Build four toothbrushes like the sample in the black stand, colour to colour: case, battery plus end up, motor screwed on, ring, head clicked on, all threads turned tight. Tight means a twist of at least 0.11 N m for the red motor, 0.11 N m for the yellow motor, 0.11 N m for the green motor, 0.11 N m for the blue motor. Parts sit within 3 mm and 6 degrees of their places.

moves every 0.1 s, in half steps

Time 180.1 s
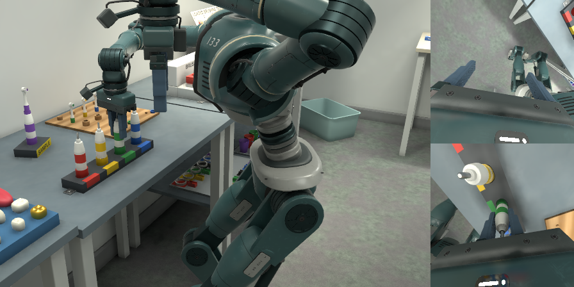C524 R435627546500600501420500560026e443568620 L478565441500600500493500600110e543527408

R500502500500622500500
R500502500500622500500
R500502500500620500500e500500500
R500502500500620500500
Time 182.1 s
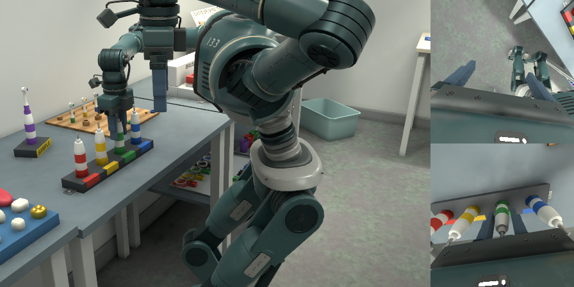C524 R434627546500600500527499596036e443570620 L478565441500600499493500600110e543528408

R500498500500380500500e500490500
R500498500499380502500
R500500500499378502500
R500500500500378500500
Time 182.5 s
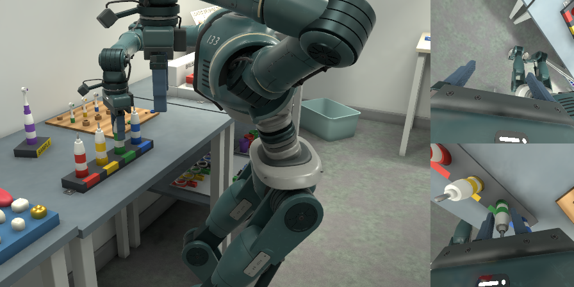C524 R435627546500600500442500581036e443569621 L478565441500600499493501600110e543527407

R500498500500380500500
R500500500500380500500
R500500500500380500500e498488499
R500500500500380500500
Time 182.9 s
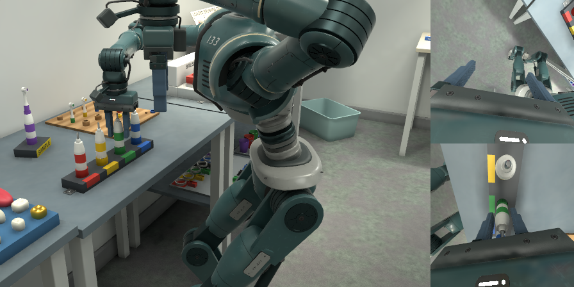C524 R435627546500600500401500517036e443568621 L478565441500600499493500600110e543527408

R500498500500380500500
R500498500500380500500
R500500500500380500500
R500502500500380500500
